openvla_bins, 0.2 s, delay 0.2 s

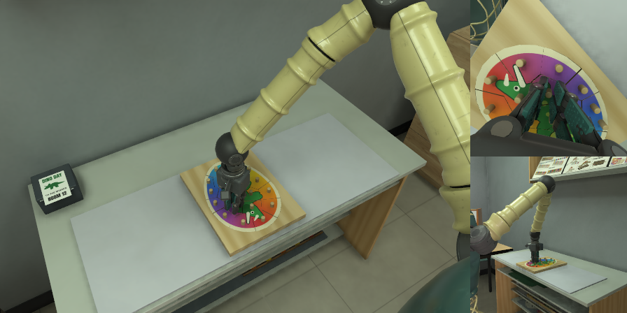R -3 140 1111, 2 69 72, -83 -38 40, 15. Camera 944, -2 -69 -72

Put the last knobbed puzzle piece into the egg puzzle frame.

129 114 115 128 128 128 68
